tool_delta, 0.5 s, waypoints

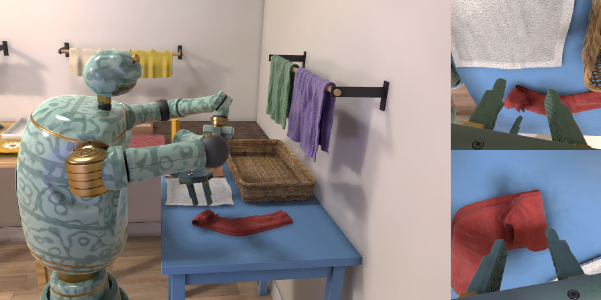R -53 643 1312, 27 95 -14, -84 31 44, 47. L -13 554 1498, -5 94 -34, 99 0 -17, 47. Base. Camera 715, 1 33 94, 100 -4 0

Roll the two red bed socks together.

R499519522524500500497 L500500500 B500500500
